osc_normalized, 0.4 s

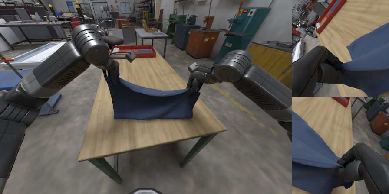R 554 -227 961, 6 10 -99, 100 -3 5, 0, tips 15 39 125, 22 51 126, 4 49 125, -13 47 122, -28 49 109. L 566 141 1013, 6 10 -99, -100 3 -6, 0, tips 15 -44 123, 22 -53 126, 3 -49 126, -12 -47 121, -28 -49 109. Base. Camera 165 -1 1273, 75 -1 -67, -1 -100 0

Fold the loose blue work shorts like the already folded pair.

[0.208, -0.010, -0.117, 0.030, 0.203, -0.075, 1.00, 0.000, 0.000, 0.000, 0.000, 0.000, 0.000, 0.000, 0.000, 0.000, 0.000, 0.000, 0.000, 0.000, 0.000, 0.000, 0.385, -0.022, -0.111, 0.027, 0.181, -0.086, 1.00, 0.000, 0.000, 0.000, 0.000, 0.000, 0.000, 0.000, 0.000, 0.000, 0.000, 0.000, 0.000, 0.000, 0.000, 0.000, 0.000, 0.000, 0.000]
